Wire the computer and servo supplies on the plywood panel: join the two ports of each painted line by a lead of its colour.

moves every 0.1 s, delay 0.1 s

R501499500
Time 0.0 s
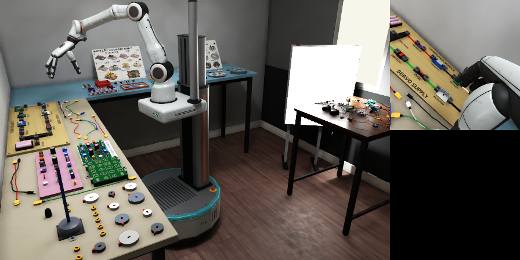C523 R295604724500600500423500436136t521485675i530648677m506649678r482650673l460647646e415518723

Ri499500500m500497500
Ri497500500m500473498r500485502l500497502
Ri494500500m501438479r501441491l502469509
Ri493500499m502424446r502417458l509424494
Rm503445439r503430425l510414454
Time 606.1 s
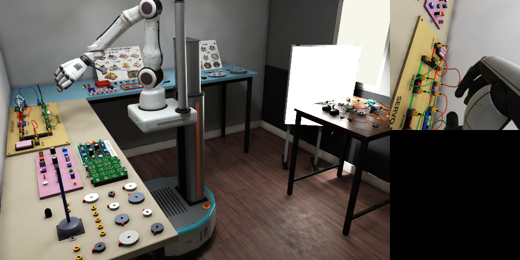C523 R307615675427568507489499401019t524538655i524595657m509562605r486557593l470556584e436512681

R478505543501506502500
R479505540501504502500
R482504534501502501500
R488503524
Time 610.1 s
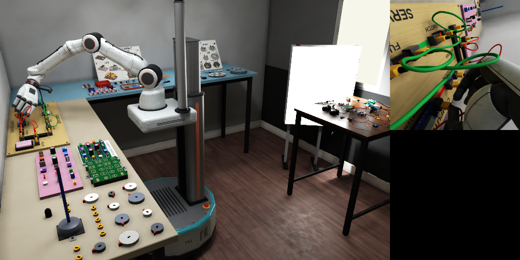C523 R252651651447577463558501419005t525548654i526586657m509562605r486557594l469555585e357557690

R500500499
hold
R501499500t500500501
hold
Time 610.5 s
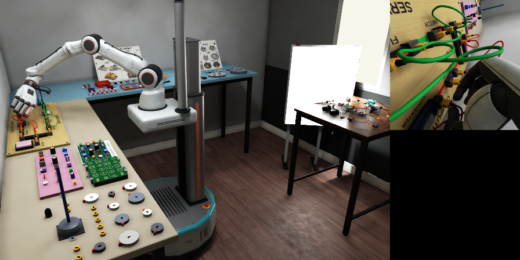C523 R251652650447576463558501419005t525548655i526586657m509562605r486557594l469555585e357557690

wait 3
R501498499
Rt499499500
hold
hold
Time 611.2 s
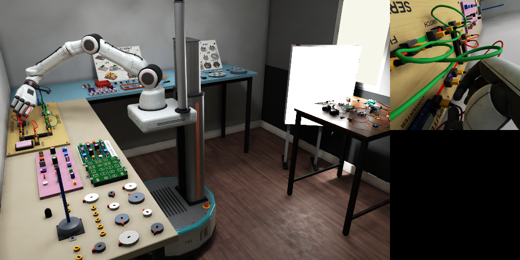C523 R251651650447576463558501419005t524547655i526586657m509562605r486557594l469555585e357557690

hold
R500500499t500505500i500495500
R500501499
R500501499t500505500i500495500
Rt500504500i500495500
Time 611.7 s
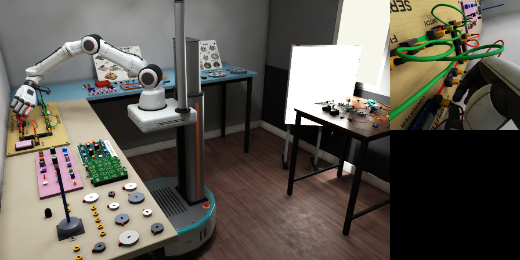C523 R250652650447576463558501419000t524552655i526581657m509562605r486557594l469555585e356557690

Ri500495500
Rt500503500i500499500
R501500500t501503498i501496498
R501501500t501510495i502489494m500500497r500500496l501500497
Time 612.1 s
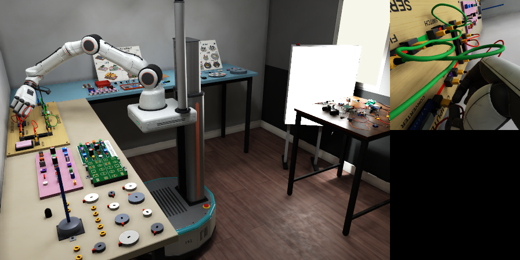C523 R250652649447576463558501419000t524554655i526580658m509562605r486557594l469555585e356557690

R502502500t503516491i504482490m500499495l501501496
R503503500t503517491i504481489r500500496
R502503501m500500495r500500496l501501496
R502504501i498480487m500500495r500500496
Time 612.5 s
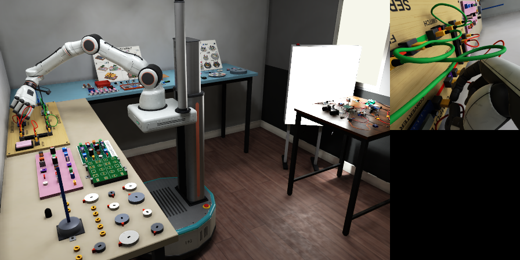C523 R251652649447576463558501419000t523557653i526580659m509561600r486557589l470557580e356557690

R501502500i504480487r500501496l501501497
R501502500m500500496r500501496l500501497
Rm500500496r500501496l500501497
hold
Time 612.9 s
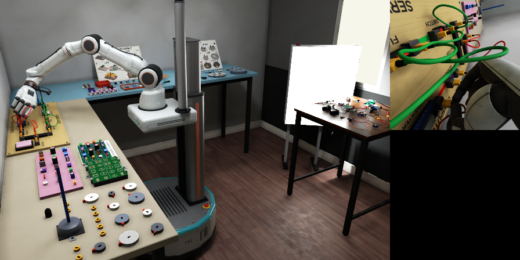C523 R251653649447576463558501419000t522557653i525580659m509561593r486558583l470558575e356557690

Rm500501496r499501496l500501497
R501502501
R502503502
R501503502m500502498r500502499l500501499
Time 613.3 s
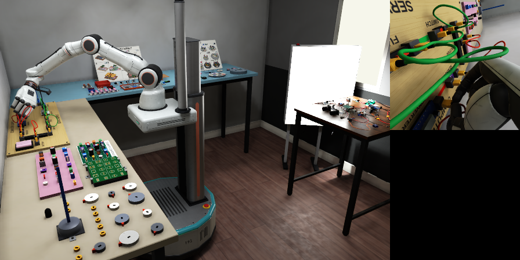C523 R251653649447576463558501419000t522557653i525580659m509562590r486559580l469559573e356557690

R499503501
hold
R500503501
R501503501
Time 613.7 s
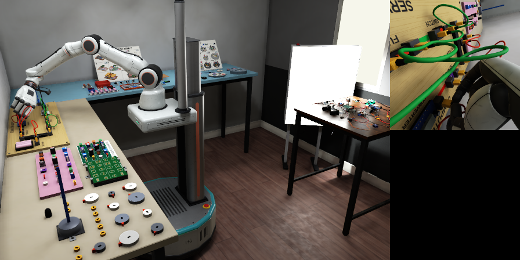C523 R251653649447576463558501419000t522557653i525580658m509564589r486560580l469560572e356558690

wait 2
R501503503
hold
R500503503
R499503502
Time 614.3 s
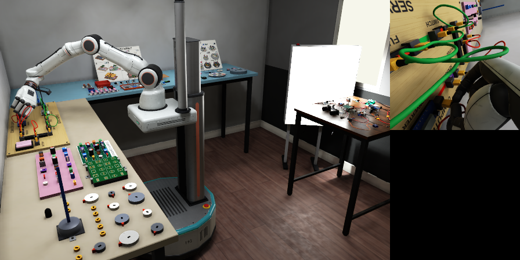C523 R251653649447576463558501419000t522557653i525580658m509564589r486560580l469560572e356558690

hold
R501503502
hold
hold
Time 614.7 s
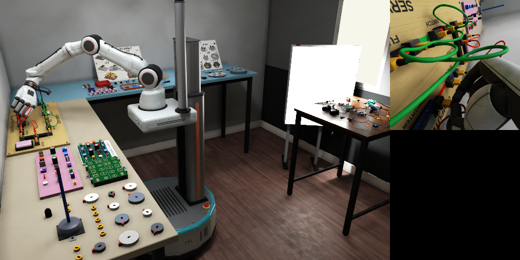C523 R251653650447576463558501419000t523557653i525580658m509564589r486560580l469560572e356558690

R501502501
R501500500i504480488r499501499
Rt503510495i503485491m500499504r500499502l501499502
R501500500t502500499i501496496m500497510r500499505l502496505
Rt501494501i499503498m500499509r500497512l501498507
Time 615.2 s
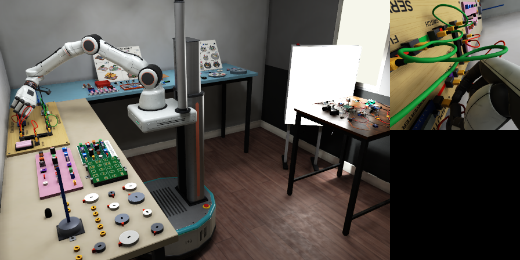C523 R251653649447576463558501419000t523556653i526580658m509562595r486559584l470557576e356557690

Rt502493501i500504498m499499511l500498505
Rt502492502i500504499m499500508
Rt502494502m500499506r500500503l500500502
Rt501496502m500501503r500500502l501500502
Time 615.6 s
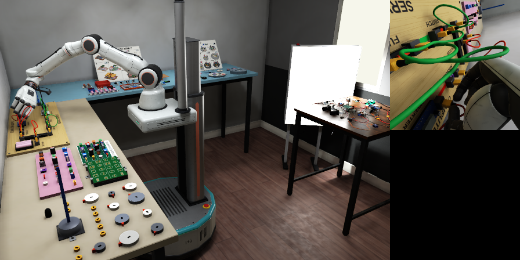C523 R251653650447576463558501419004t525548655i526585656m509561605r486557592l469556581e356557690

Ri500499500r500500502l501500502
Rl500500502
R502498500t500501500l500500502
R507495504500498499500t499501500
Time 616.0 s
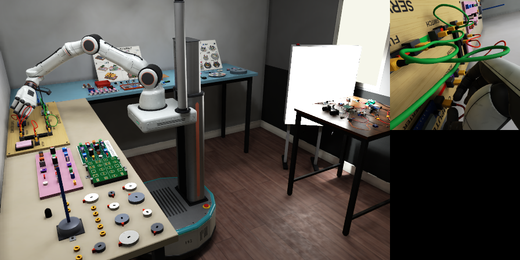C523 R252653650447576463558501419005t525547656i526584656m509562606r486557594l469556583e356557690

R513490506499495499500t499502499l501499501
R519488500498492499500t499502499l501499501
R524489489499490498500
R522494477499490497500
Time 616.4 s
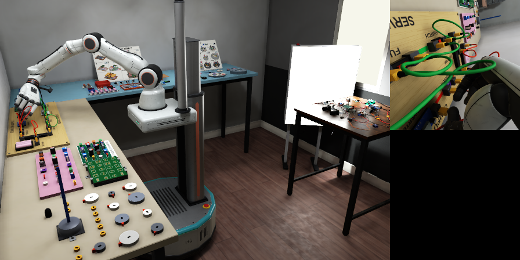C523 R260648648454577456568498426003t524549655i526584656m509562606r486557594l470555584e358554690

R516498471499491497500t500501500
R511501473499494498500
R507502479
R504501489
